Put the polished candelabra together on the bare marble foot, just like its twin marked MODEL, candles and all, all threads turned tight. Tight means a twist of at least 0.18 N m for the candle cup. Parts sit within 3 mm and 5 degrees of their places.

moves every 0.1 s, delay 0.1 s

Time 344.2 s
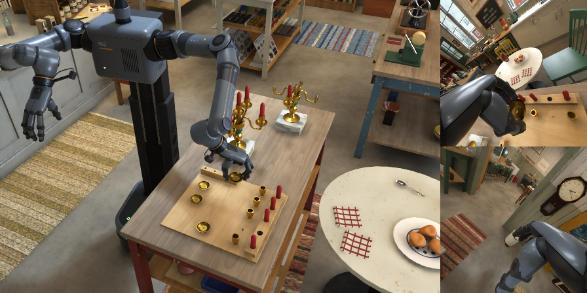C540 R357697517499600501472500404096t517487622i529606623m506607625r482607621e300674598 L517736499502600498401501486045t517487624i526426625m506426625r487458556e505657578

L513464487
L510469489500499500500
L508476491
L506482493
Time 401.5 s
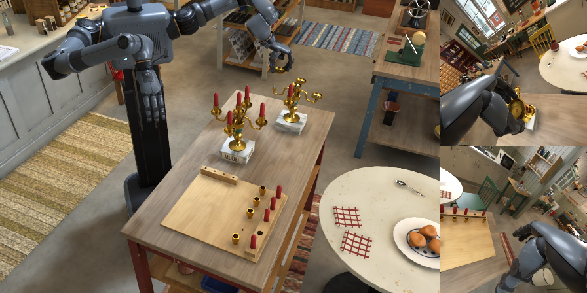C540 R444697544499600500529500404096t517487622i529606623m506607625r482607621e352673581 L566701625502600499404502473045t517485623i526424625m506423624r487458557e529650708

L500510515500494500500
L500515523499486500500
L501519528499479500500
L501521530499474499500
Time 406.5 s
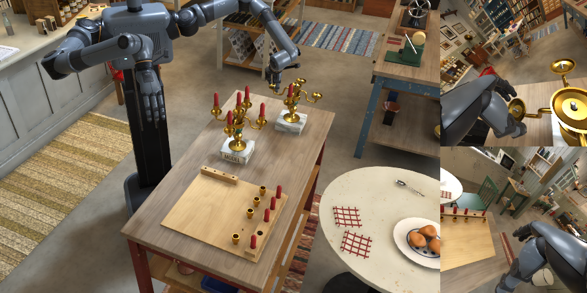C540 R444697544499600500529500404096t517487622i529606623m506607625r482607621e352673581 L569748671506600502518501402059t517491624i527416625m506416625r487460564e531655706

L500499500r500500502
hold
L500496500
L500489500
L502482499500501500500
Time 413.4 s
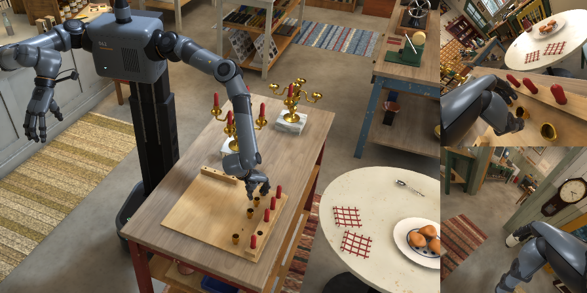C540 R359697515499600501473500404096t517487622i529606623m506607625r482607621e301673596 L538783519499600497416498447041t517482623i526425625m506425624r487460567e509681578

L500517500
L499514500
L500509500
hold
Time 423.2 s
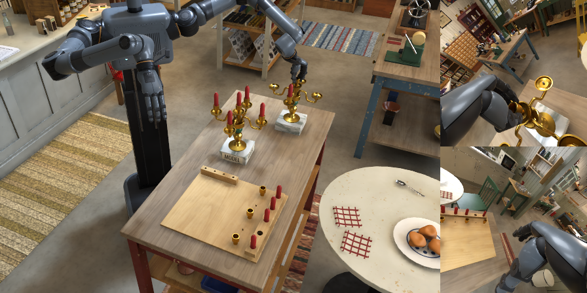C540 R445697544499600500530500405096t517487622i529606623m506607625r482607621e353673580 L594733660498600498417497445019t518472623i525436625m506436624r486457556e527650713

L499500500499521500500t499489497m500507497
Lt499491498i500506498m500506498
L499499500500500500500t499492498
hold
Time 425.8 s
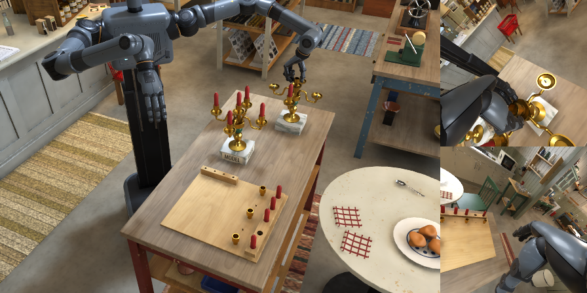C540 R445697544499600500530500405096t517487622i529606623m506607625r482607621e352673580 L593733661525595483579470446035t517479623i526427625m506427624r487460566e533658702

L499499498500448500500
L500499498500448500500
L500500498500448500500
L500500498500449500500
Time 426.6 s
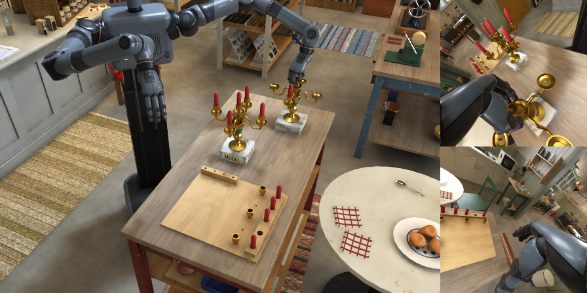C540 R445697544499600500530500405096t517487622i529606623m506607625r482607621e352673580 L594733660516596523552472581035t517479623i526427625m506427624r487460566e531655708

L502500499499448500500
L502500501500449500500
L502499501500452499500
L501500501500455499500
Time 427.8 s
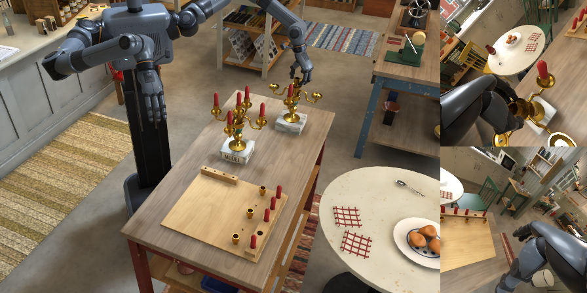C540 R445697544499600500530500405096t517487622i529606623m506607625r482607621e352673580 L594733660480597516427474564035t517479623i526427625m506427624r487460566e523646718

hold
L500500500500503500500t500496500i500505500m500504500
L499500499500514500500t500496500m500504500
L498500499500526500500t500496500i500499500m500504500
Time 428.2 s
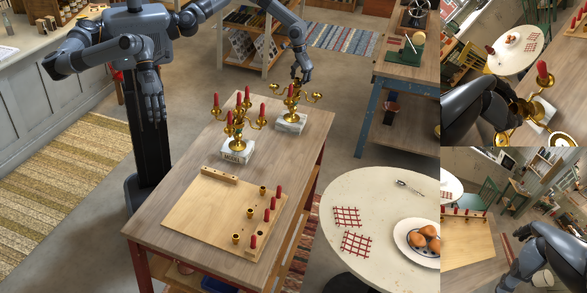C540 R445697544499600500530500405096t517487622i529606623m506607625r482607621e352673580 L594733660481597517429474565026t517474623i525433624m506431624r487460566e523646718

L498501500500536500500t500496499i500502499m500501500
L498501500500544500500t501487496i499507498m500504498r500500498
L497500500500550500500t501480494i499512497m500508497r500500497
L497500500500553500500t501483494i499511497
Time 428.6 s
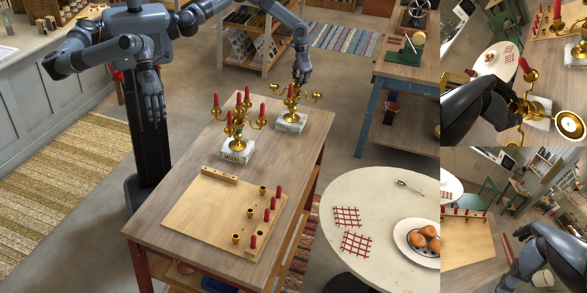C540 R445697544499600500530500405096t517487622i529606623m506607625r482607621e352673580 L594733660493596526470473592022t518472623i525433624m506434624r487460566e525649716

L497500500500553500500t501483495i499511497m500508497r500500497
L497500501500554500500t502484495r500500497
L497500502500554500500t502485496i499509498m500507498
L498500502500554500500t502485496i499508498m500506498r500500497
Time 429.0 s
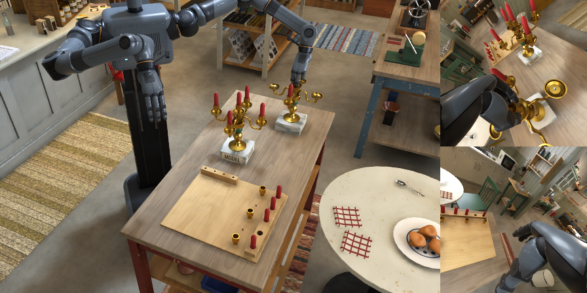C540 R446697544499600500530500405096t517487622i529606623m506607625r482607621e352673580 L594733661515596523545473585020t516471623i525435624m506435624r487460562e530654710

L498500502501554500500t502486496
L498500503501554499500t502487496i499507498m500505498r500499497
L499500503501554499500t502488497m500504499
L499500503501554499500i500506499m500503499r500499498
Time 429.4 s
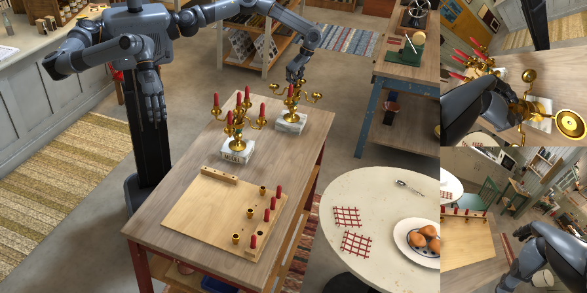C540 R446697544499600500530500405096t517487622i529606623m506607625r482607621e352673580 L594733661529596505592471525020t517472623i525435624m506435624r487459559e533659703

L500500503501554500500t501488497r500499499
L501500503501554500500i500505499r500499499
L501500503501554499500t501488497r500499499
L501500502500554499500t501489497m500502499
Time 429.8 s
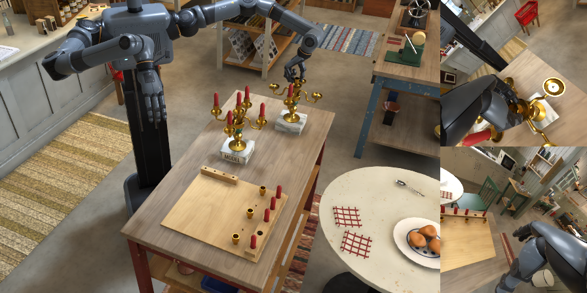C540 R445697544499600500530500405096t517487622i529606623m506607625r482607621e352673580 L594733661525596483581470449021t517472623i525435625m506435624r487458557e534659701

L502500502500554499500
L502500502500554499500
L502500501500554499500
L502499500500554499500t500488497
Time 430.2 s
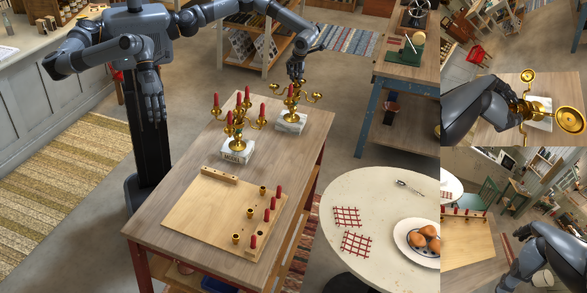C540 R445697544499600500530500405096t517487622i529606623m506607625r482607621e352673580 L594733661506595471518470406021t518473623i525435625m506435623r486457556e531655706

L502499500500554499500e490492519
L502500500499554499500t500488497m500503499
L501500499499555499500
L501500499500555499500i500506498
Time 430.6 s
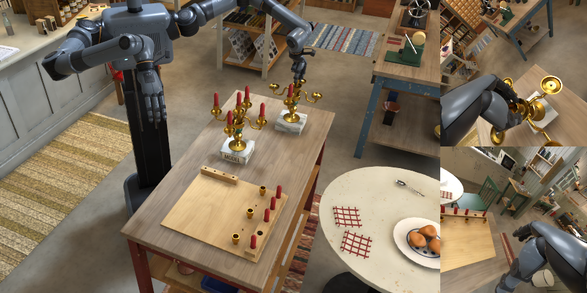C540 R445697544499600500530501405096t517487622i529606623m506607625r482607621e352673580 L594733660484596476443471423021t517472623i525435625m506435624r486457556e528651713

L501500499499553499500
L500500499499551500500
L500500499499544500500e494502511
L500499499499535499500t501488497i499508498m500504499
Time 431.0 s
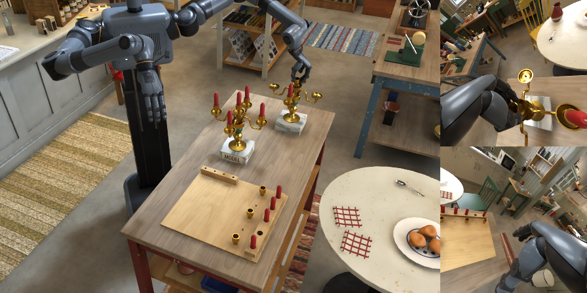C540 R445697544499600500530500405096t517487622i529606623m506607625r482607621e352673580 L594733660473596495405473487021t517472623i525434624m506435624r486457556e524649719

L500499500499521499500t501487497
hold
hold
hold
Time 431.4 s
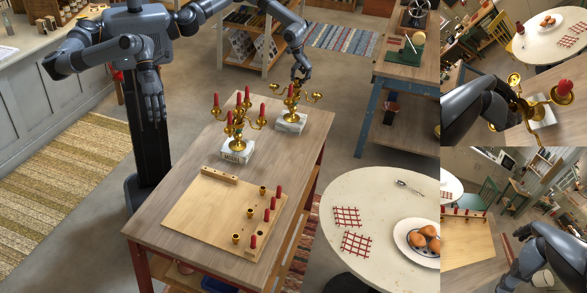C540 R445697544499600500530500405096t517487622i529606623m506607625r482607621e352673580 L594733660474597504406474520020t517472623i525434624m506435624r486457556e523650721

Lt500491498i500505499m500503499
L501500501500497500500t500497500i500502500m500501500
L501500501500486500500t500501500i500499500m500499500
L500500502500473500500t500501500
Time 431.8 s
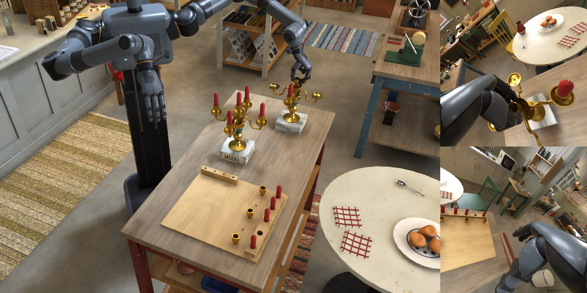C540 R445697544499600500530500405096t517487622i529606623m506607625r482607621e352673580 L594733660474597503405474518021t517472624i525434625m506435624r486457556e523650721

L500500502500462500500t500501500i500498500m500498500
L500500502500454501500t500502500i500498500m500497500
L500500502500450500500t501505500i500495500m500495500r500501502
L499500502500448500500t501505500r500501505
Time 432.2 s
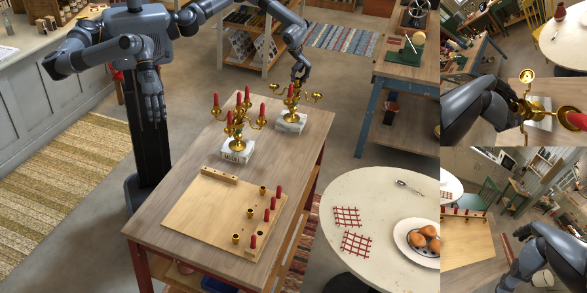C540 R445697544499600500530500405096t517487622i529606623m506607625r482607621e353673580 L594733661475596488410472467026t517475624i525432625m506433624r486457556e524649718

L498500502500448500500t500503500m500497501r500502507
L498500502501449500500m500498501r500502506
L498500501501449501500r500501505
L497500500500448501500r500500504
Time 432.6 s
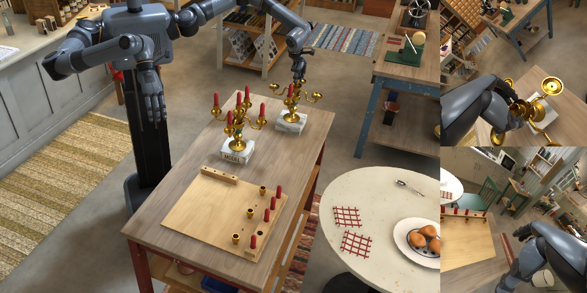C540 R445697544499600500530500405096t517487622i529606623m506607625r482607621e353673580 L594733661491596473459471413035t517479624i526428625m506428625r487460563e528652712

L497500499500448500500
L497500499500449500500
L497500500500449500500
L498500500500448500500
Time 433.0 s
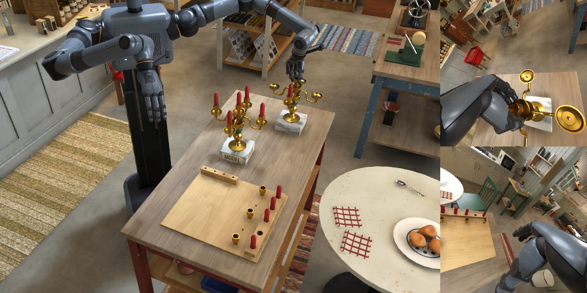C540 R445697544499600500530500405096t517487622i529606623m506607625r482607621e352673580 L594733661512595472533470411035t517479624i526428625m506428625r487460567e532656705

L498500499500449501500
L498500498500449501500
L499500498500448500500
L499500498500448500500
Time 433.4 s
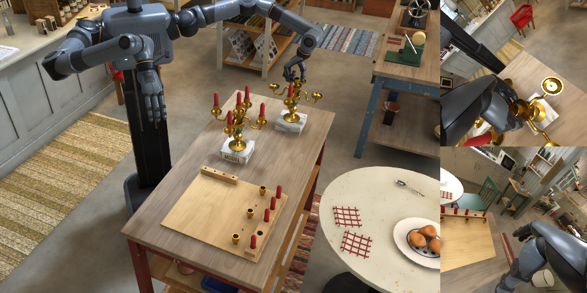C540 R445697544499600500530500405096t517487622i529606623m506607625r482607621e352673580 L593733661527595487587470461035t517479624i526428625m506428625r487460567e534659701

L499500498500449500500
L500500498500449500500
L501499498500448499500
L501499498500448499500
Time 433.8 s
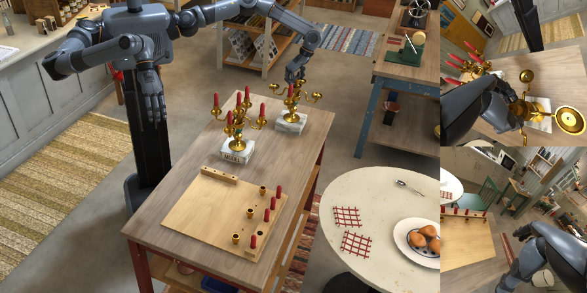C540 R445697544499600500530500405096t517487622i529606623m506607625r482607621e352673580 L593734661527596510589471535035t517479624i526428625m506428625r487460567e533659703

L501500499499449500500
L501500499499449500500e490488518
L502499499500448499500
L501500499499448499500
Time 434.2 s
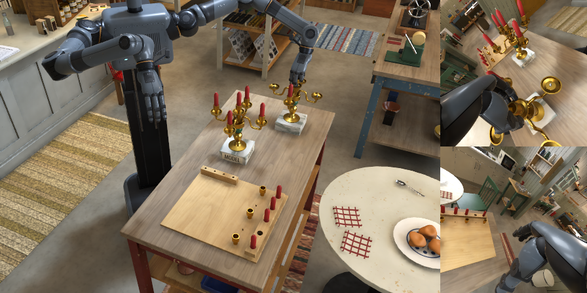C540 R445697544499600500530500405096t517487622i529606623m506607625r482607621e352673580 L594733661512596525539472588035t517479624i526428625m506428625r487460567e530654710

L502500501500449500500
L502499500500452500500
L501500500500458499500
L501500500499466499500
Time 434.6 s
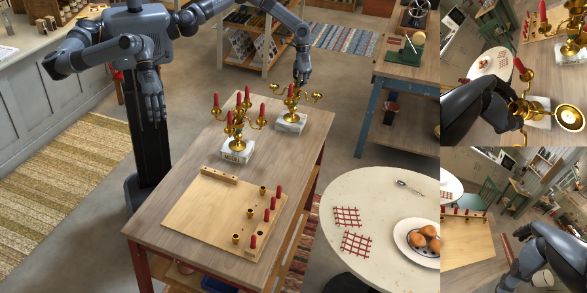C540 R445697544499600500530500405096t517487622i529606623m506607625r482607621e352673580 L594733660491596525466473590035t517479624i526428625m506428625r487460567e525649716

L501499500499481500500
L500499501500494500500
L500500500
hold
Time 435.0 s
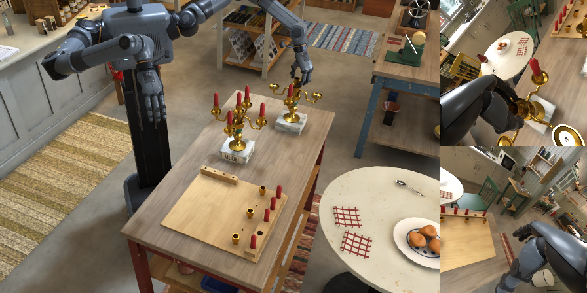C540 R445697544499600500530500405096t517487622i529606623m506607625r482607621e352673580 L594733660484597520439474575035t517479624i526428625m506428625r487460567e524647717

Lt500496500i500503500m500503500
Lt500494500i500505500m500506500
L499500500i500505500
L499500500500501500500t500495500i499505500m500506500
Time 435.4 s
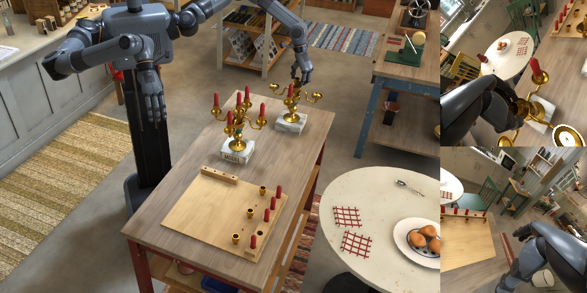C540 R445697544499600500530500405096t517487622i529606623m506607625r482607621e352673580 L594733660484597520439474575030t517476624i526430625m506430625r487460567e524647717

L500500500500503500500t500497499i500502499m500502499
L499500500500514500500t501490497i500504499m500504498r500500498
L498500500500528500500t501483495i499507498m500507497r500500497
L498500500500541500500m500507497
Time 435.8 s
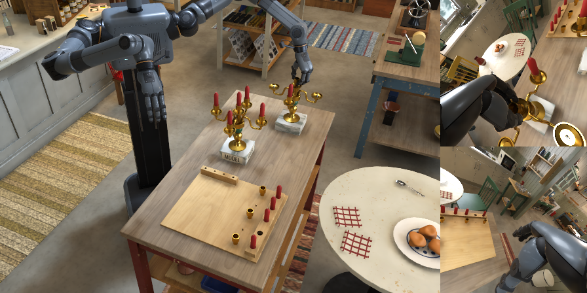C540 R445697544499600500530500405096t517487622i529606623m506607625r482607621e352673580 L594733660486597522447474581023t517473623i525433624m506434624r487460566e524647717

L498500500500549500500t501484496i499508498m500508497r500500497
L497500500500553500500r500500497
L497500500500554500500t500486496
L497500501501555500500t500487496m500507498r500500497
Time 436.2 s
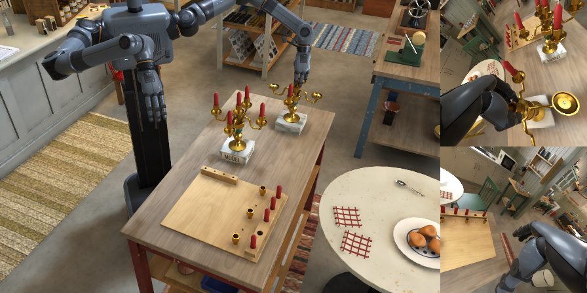C540 R446697544499600500530500405096t517487622i529606623m506607625r482607621e352673580 L594733661505596526511473596020t517471623i525434624m506434624r487460562e528652713

L497500502501555500500t500488496i500506498m500506498
L497500502501555500500t500488497i500505499r500500497
L498500503501555500500t501488497m500505499r500499497
L499500503501555500500
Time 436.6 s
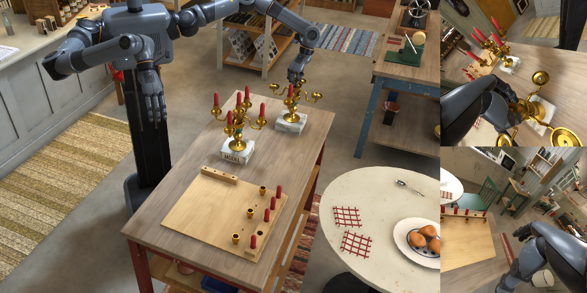C540 R446697544499600500530500405096t517487622i529606623m506607625r482607621e352673580 L594734661524596515578472556020t517472623i525435624m506435624r487460559e532657706

L499500503501554499500
L499500503501554499500t500489497r500499499
L500500503501555500500i500504499m500504498
L501500503501555500500t500489497i500503499m500503499r500499499
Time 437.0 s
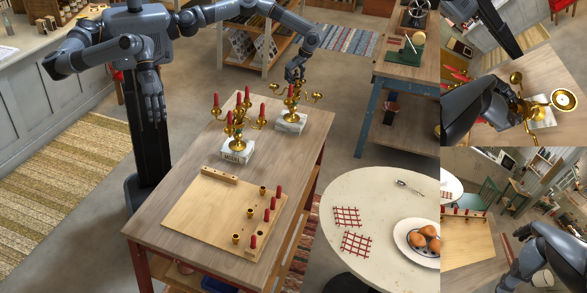C540 R445697544499600500530500405096t517487622i529606623m506607625r482607621e352673580 L594734661529595492593470481021t517472623i525435624m506435624r487458557e534659702

L501500503500555499500t500490497
L501500502500555499500
L502500502500555499500t500489497
L502499501500555499500t500487497i500504499m500504499
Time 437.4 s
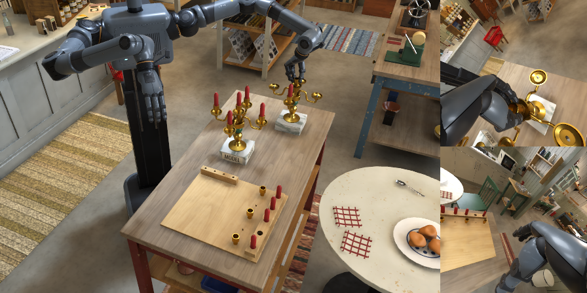C540 R445697544499600500530500405096t517487622i529606623m506607625r482607621e352673580 L594734661515595474548470418021t517473623i525435624m506435624r486457556e533657703

L502499501500555498500t500486497i500505499
L502500500500555498500e490491519
L502500500500555499500m500505498
L502500499500555499500t499488497m500504499
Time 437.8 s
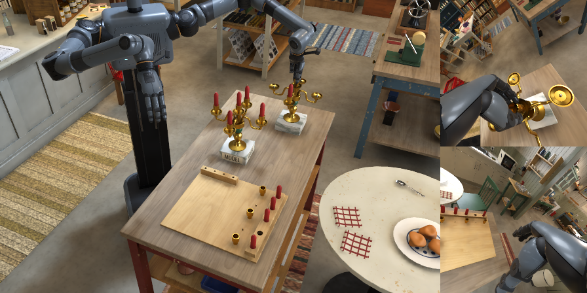C540 R445697544499600500530501405096t517487622i529606623m506607625r482607621e352673580 L594734660493596472471471409020t517472623i525435624m506435624r486457556e529653710

L502500499500555499500t499490497i500504499
L501500499499555499500t499490497m500503499
L501500499499553500500t499491498
L500500499499546500500t499492498i500503499e493501513
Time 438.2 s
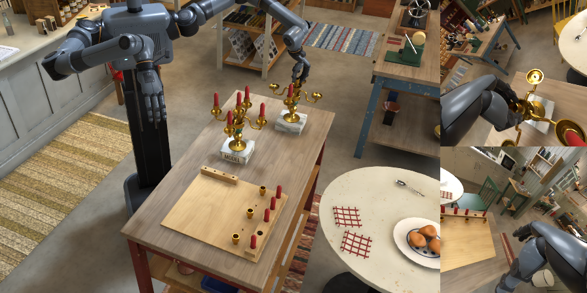C540 R445697544499600500530500405096t517487622i529606623m506607625r482607621e352673580 L594733660476596487413472460021t517472623i525434624m506435624r486457556e525650717

L500500500499537499500
L500500500499522499500t499491498
hold
hold
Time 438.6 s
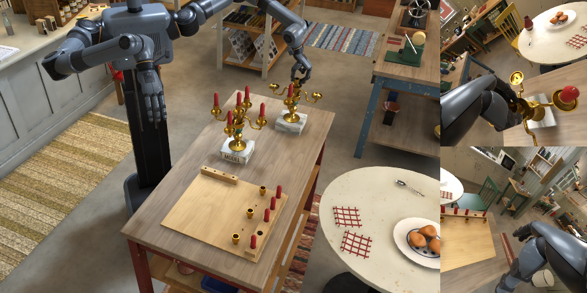C540 R445697544499600500530500405096t517487622i529606623m506607625r482607621e352673580 L594734660474596502404473511021t517472623i525434624m506435624r486457556e523650720

hold
Lt499493498m500503499
L501500501499497500500t500497500i500501500m500501500
L501500502499485500500t500501500i500499500m500499500
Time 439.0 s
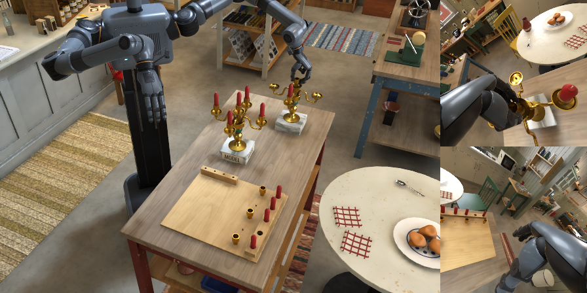C540 R445697544499600500530500405096t517487622i529606623m506607625r482607621e352673580 L594733660474597501404474511021t517472624i525434624m506435624r486457556e523650720

L500500502500470500500t500501500i500498500m500498500
L500500503500458501500t500501500i500498500m500498500
L500500502500450501500t500502500i500498500m500497500
L499500502501446500500t501505500i500495500m500495500r500501502
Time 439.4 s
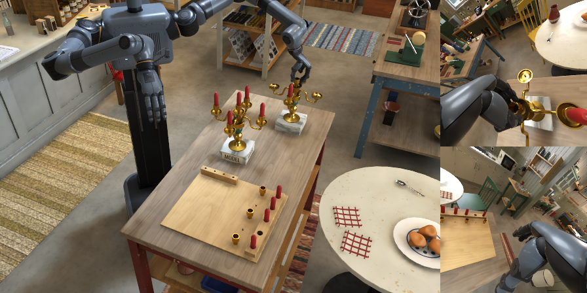C540 R445697544499600500530500405096t517487622i529606623m506607625r482607621e352673580 L594733661475596489408473473025t516474624i525432624m506433624r486457556e524649718

L498500501501446500500t501505499i500496500r500501505
L498500501500446500500m500497500r500502508
L498500501500445501500t500501500i500499500
L497500500500445501500m500499500r500501505
